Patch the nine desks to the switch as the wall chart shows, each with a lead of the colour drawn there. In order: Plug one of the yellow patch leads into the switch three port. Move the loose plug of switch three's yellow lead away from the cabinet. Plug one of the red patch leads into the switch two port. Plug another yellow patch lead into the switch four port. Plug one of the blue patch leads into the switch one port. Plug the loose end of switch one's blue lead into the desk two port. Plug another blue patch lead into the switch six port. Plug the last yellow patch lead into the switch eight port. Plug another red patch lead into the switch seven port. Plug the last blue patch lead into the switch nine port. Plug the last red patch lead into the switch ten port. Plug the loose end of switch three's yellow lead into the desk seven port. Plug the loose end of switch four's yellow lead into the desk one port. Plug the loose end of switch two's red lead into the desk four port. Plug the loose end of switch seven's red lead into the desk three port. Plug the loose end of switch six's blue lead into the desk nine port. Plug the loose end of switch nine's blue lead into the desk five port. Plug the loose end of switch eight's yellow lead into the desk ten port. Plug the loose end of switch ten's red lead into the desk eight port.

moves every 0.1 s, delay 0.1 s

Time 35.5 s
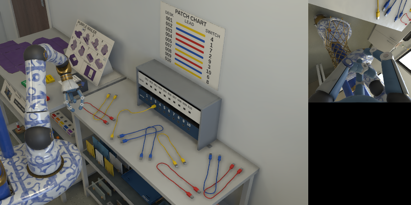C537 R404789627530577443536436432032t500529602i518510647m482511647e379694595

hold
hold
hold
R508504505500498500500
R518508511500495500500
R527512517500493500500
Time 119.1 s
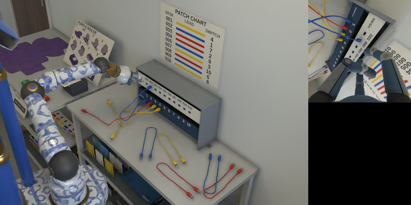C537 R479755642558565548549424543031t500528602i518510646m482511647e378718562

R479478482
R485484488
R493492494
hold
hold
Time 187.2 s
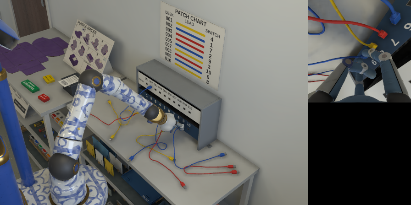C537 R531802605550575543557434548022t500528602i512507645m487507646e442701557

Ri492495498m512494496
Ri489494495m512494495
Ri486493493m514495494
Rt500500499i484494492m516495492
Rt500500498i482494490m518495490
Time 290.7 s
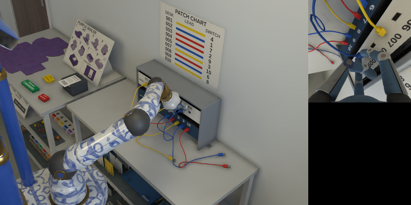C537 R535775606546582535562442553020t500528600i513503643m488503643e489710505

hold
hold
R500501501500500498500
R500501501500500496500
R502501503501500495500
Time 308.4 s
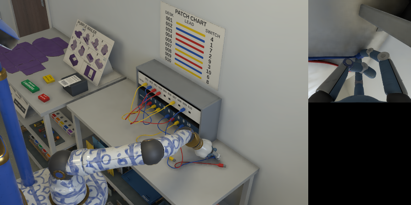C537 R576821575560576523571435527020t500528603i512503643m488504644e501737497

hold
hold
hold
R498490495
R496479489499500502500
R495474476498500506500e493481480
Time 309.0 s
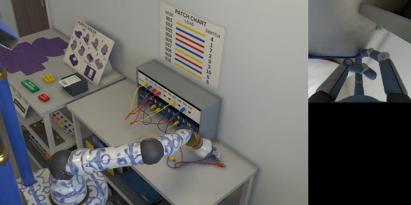C537 R576818573560577523571436528020t500528600i512503643m488504644e501736496

R494476462496499511500e492483472
R494482448493498517500e492489469
R491487443491497520500e493496470
R479487448492496519500
R466483457494496516500
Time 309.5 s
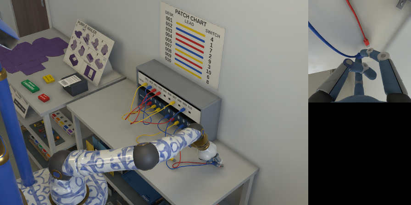C537 R571809550538591516584459536020t500528600i512503643m488504644e497729482

R454478471496496510500
R447476483498496505500
R443475491499497503500
R441475494499497502500
R443474501499496501500
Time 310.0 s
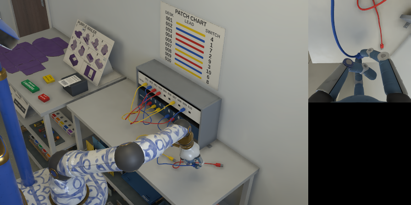C537 R544796538526596513585471543020t500528600i512503643m488504644e484714467

R445473510500496501500
R451473524500496501500
R457474536500496501500
R464475545500496502500
R467475550500496501500
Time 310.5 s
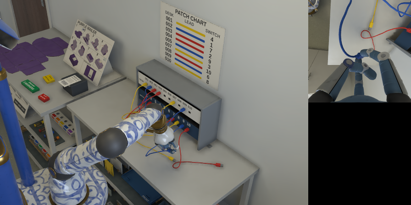C537 R518782549526596515582471550020t500528600i512503643m488504644e471699467

R470475551501496501500
R470475551501497501500
R470476550501497500500
R471477551501496499500
R475481554503496497500
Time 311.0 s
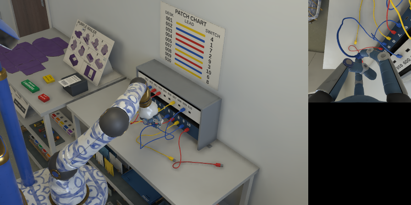C537 R502769576524596517579470554020t500528600i512503643m488504644e472693485

R482486557505496495500
R492495559508496491500
R502503560511496487500
R509509559513496484500
R513513557513496484500
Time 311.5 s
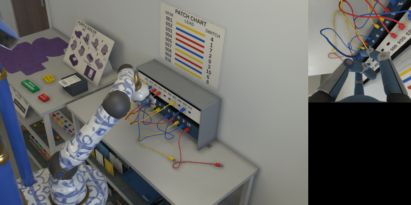C537 R497766607537588530569452555020t500528600i512503643m488504644e472692507

R517515549511497487500
R520516540509498491500
R521515527505499495500
R518513517
R512508508
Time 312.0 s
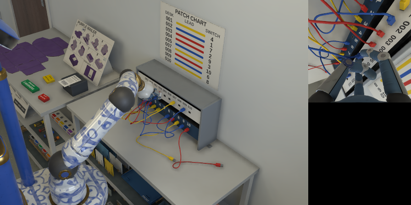C537 R506773629550576542557435549020t500528600i512503643m488504644e475699524

hold
hold
hold
hold
R501501500501501498500
R503502501501502496500
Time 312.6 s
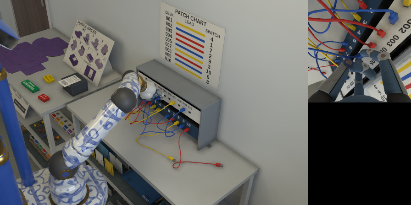C537 R508774631550575543557434549020t500528600i512503643m488504644e476701526

R504502502
R505501503t500500501
R505500504t500500502
R505499504
R505499504
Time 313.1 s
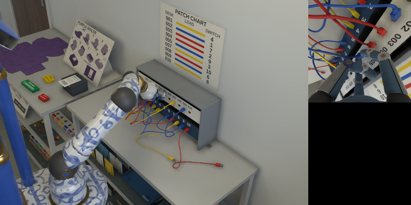C537 R510775632553573543555432547020t500528601i512503643m488504644e476702528

R506499504
R504500503
hold
hold
hold
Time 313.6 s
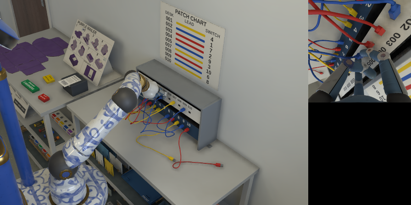C537 R512775634553573543555432548020t500528602i512502642m488503643e477704529

Rt500500499i483496490m518495489
hold
Rt500500501
Ri483498491m518497490
hold
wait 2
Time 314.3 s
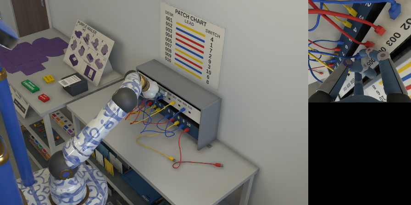C537 R512775634554573543555432547019t500528602i512501642m488501643e477704529

hold
hold
R503501503501500498500
R506501505503500496500
R507501506504500495500e503504502
R509500506504500495500
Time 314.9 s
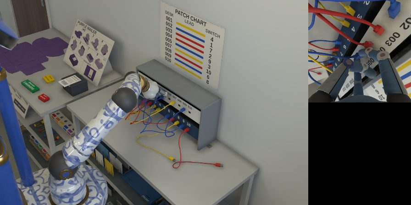C537 R513775635556570545553428545019t500528602i512498640m488499641e477704530

R510500507
R510500507501500498500
R508501505
R506502504
R502502501
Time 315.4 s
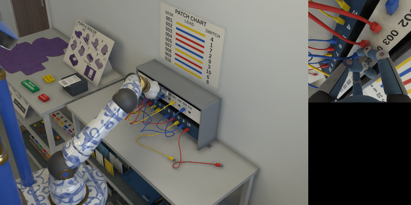C537 R515774637559566547550425543021t500528602i512494639m488494639e477705531

R499503498
R496503496
R495503495
R496503496
hold
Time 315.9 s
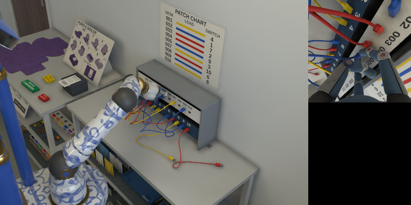C537 R514775635559566547550424543019t500528602i513501642m489501642e477704530

hold
hold
Ri508504499m492505499
hold
Rt500500498i508504498m492504498
Ri508504498m491504499
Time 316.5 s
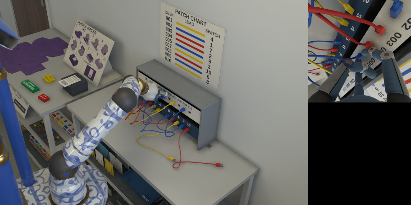C537 R513776634559566547550425543027t500528602i517505641m483506641e477703529

Ri509504498m494503500
Ri511505500m497502501
Ri510504503
Rt500500501i505500504
Rt500500502i498495503
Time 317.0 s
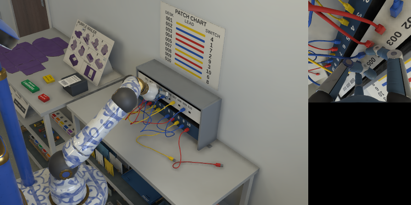C537 R513775634559566547550425543038t500528600i525510639m477509641e476703529

Ri494492502
Ri494492502
Ri494492501m501500500
R499499500i499495501
R494492496i504498500
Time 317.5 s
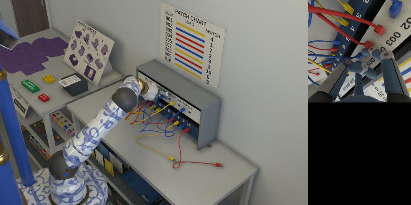C537 R513775634559566547550425543031t500529602i517503642m477509642e476703529

R488483489i509504499
R487477478499505501500i506507500m501500501
R490477467498511503500i500507502m502501503
R500486455497519506500i496505504m504500503e485482482
R510495446496526508500m504501503e490487485
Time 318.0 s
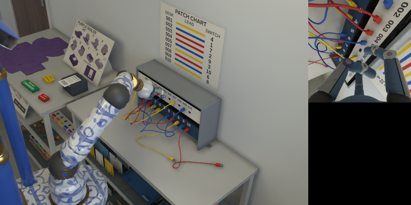C537 R508766623562568540556427538035t500528602i522508643m479510643e470695523

R515501443496530509500i497501502m502500502e493491487
R515502442497531509500e495492488
R516502442498530509500
R516503442499531510500m501500501
R515509449500531510500
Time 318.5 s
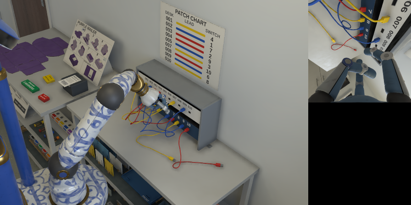C537 R516767591561579503579439505032t500528602i519510646m481510646e466689515

R513518458501531510500
R509534473502530509500
R506548486503529509500
R503556496504526507500
R502559499504521505500
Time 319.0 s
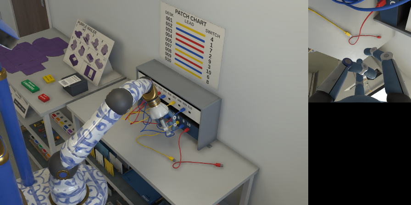C537 R521784575541588478578453458031t500529602i519510646m482510647e473695515

R500554500502512503500
R500548500501505502500e518526510
R500536500501502501500e513520506
R500527500e509514505
R500514500e504507503
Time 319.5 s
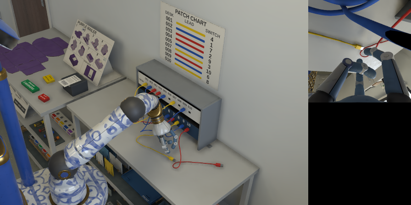C537 R521809575533591474571458444031t500528602i519510646m482510647e484709523

Re501502500
hold
hold
R500505499499501498500
R500511499498503497500
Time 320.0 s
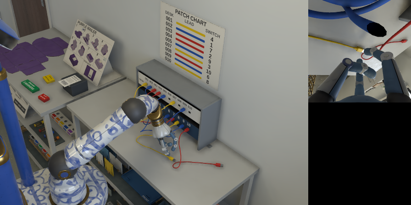C537 R521812575533591474571458444031t500528602i519510646m482510647e485711523

R500515499498503497500
R500517499498503498500
R500513499
R500509500
hold
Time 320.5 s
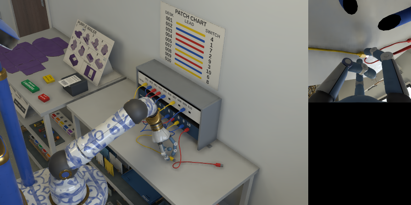C537 R521819574535588469567453443031t500529602i519510646m482510647e486715528

hold
hold
Ri491495498m511494497
Ri487493493m513493493
Ri487493493m513493493
Ri487494492m513493492
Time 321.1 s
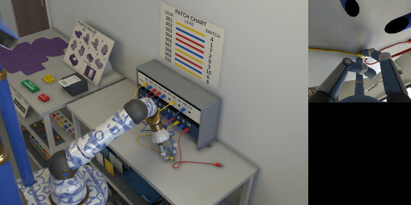C537 R521820574535588470567453443022t500529602i513506644m488505644e486716528

Ri485497492m514496492
Ri485499492m515498492
Rt500500499
Rt500499498
hold
hold
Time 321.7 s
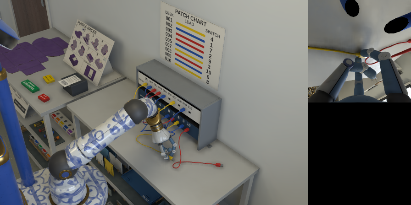C537 R521820574535588469567453443020t500528601i513504643m488503643e486716528

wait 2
Rt500501501i504503499m496503499
Rt500501502i506504499m494504499
Ri506503499
Rt500500498i506503499m494503499
Rt500499497i505504502m495504502
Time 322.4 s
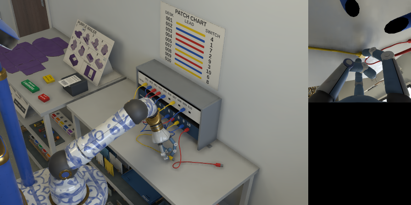C537 R521820574535588470567453443027t500528602i517507641m484506642e486716528

Ri500503503m498504503
Ri496501502m502502502
Ri496500502m502501502
Rt500500501i498500502m501501502
Ri500501503
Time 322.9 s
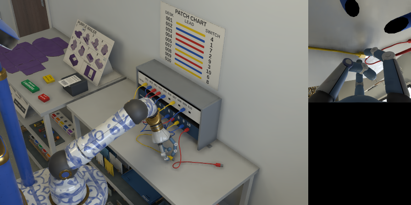C537 R521820574535588470567453443030t500527599i518510644m482510645e486716528

Rt500501502
Rt500501502i500500501
Rt500501502
R499501502500499500500
R498502503500498500500
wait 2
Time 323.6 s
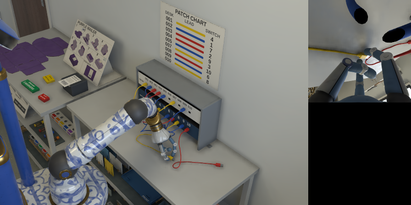C537 R520820575536588470568453443032t500529602i518511647m481511646e486716529

hold
hold
Ri493496500m506496501
Ri487492493m513492493
Ri487492493m513492493
Ri487493492m513493492
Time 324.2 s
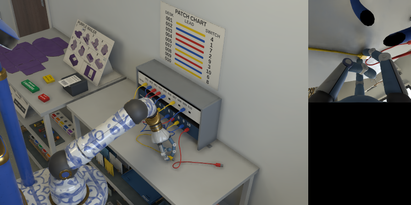C537 R520820575536588470568453444024t500529602i513507646m486508646e486716529

Ri486496492m514496492
Ri485498492m516498492
hold
hold
hold
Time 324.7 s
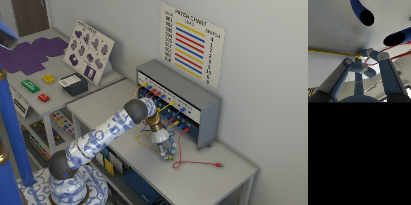C537 R520820575536588470568453444020t500529602i512503643m487504643e486716529

Rt500499498
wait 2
R500488500
R500474500
R499461500
R499453500500499500500
R500444500499496500500
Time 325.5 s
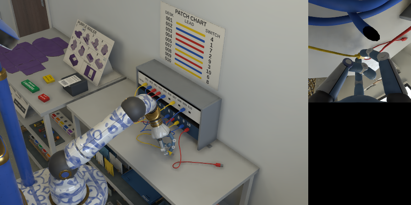C537 R520810575536588470568453444020t500528600i512503643m487504643e484711526

R500442499499492499500
R499455499499482499500e484474478
R499473498499473499500e487479475
R500488498499469498500e489483474
R499496499499469498500
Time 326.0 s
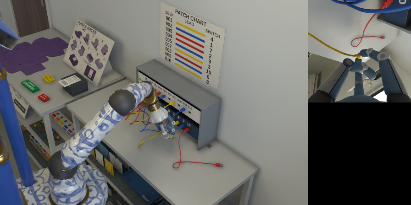C537 R520786575544588480580452463019t500528600i512503643m487504643e475696515

R499499500499468498500
R501498500500468498500
R504493504500468499500
R508486510500468499500
R515477520501468498500
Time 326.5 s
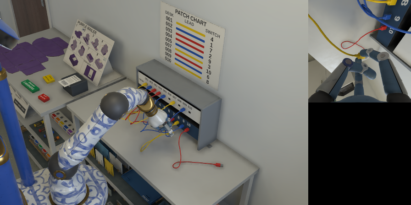C537 R521784576550586508585449514020t500528600i512503643m487504643e471690502

R522470529501469498500
R527476532501476499500
R529488531501483499500
R525500525500490499500
R519507517
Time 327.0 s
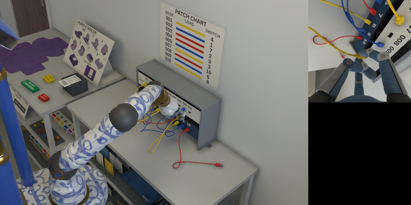C537 R532773591541585532568448551019t500528600i512503643m487504643e480699497

R510507508
R503503503
hold
hold
R501499501499502502500t500501502
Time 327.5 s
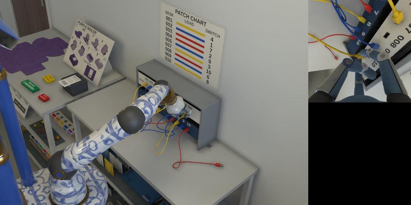C537 R537775596541585533566447554020t500528600i512503643m487504643e484704501

R502499503498503503500
R503500505
R504500504499501501500t500500499
R504499503500500501500t500499498
R504500504
